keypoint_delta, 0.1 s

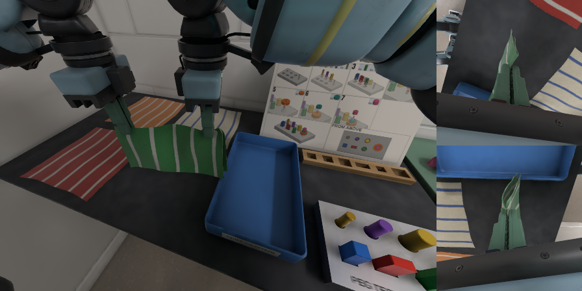R -19 184 242, 0 100 1, -6 0 -100, 2. L -190 185 253, 1 100 -1, 5 1 100, 2. Base. Head 6 43. Camera 362, 0 68 73, 100 0 0

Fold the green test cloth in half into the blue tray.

R514497513496500504504500496 L516498486496500504504500496 B500500500
